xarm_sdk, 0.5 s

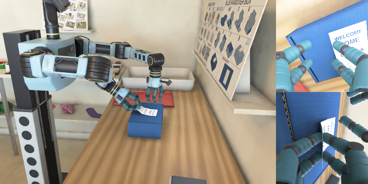R 474 3 108, 82 -3 -57, 57 -2 82, 0, tips 18 -5 131, 19 6 130, -19 5 130, -19 -6 130. L 558 55 127, 0 0 -100, -41 -91 0, 34, tips 19 25 131, 19 -25 131, -19 -25 131, -19 26 131. Base. Camera 598 -1072 592, -11 93 -35, 99 12 1
right.set_servo_cartesian([474.5, 2.7, 107.7, 124.5, 0.3, 87.9])
right.set_gripper_position(0)
right.move_thumb(18.3, -5.1, 130.8)
right.move_index(18.6, 5.8, 130.5)
right.move_middle(-18.6, 5.2, 130.4)
right.move_ring(-18.6, -6.1, 129.5)
left.set_servo_cartesian([558.0, 55.4, 126.9, -180.0, -0.2, -24.4])
left.set_gripper_position(261)
left.move_thumb(18.5, 25.2, 131.2)
left.move_index(18.6, -25.3, 131.3)
left.move_middle(-18.6, -25.3, 131.1)
left.move_ring(-18.6, 25.5, 130.9)
base.move(0.0, 0.0, 0.0)

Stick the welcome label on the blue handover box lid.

right.set_servo_cartesian([488.6, 3.6, 113.2, 140.9, 0.3, 88.0])
right.move_thumb(18.3, 6.7, 125.0)
right.move_index(18.6, -15.0, 117.6)
right.move_middle(-18.6, -9.9, 122.4)
right.move_ring(-18.6, 9.0, 121.0)
left.set_servo_cartesian([530.6, 194.7, 164.3, -177.7, -5.2, -24.1])
left.set_gripper_position(262)
left.move_thumb(18.5, 25.1, 131.3)
left.move_index(18.6, -25.4, 131.6)
left.move_middle(-18.6, -24.9, 131.0)
left.move_ring(-18.6, 25.9, 130.8)
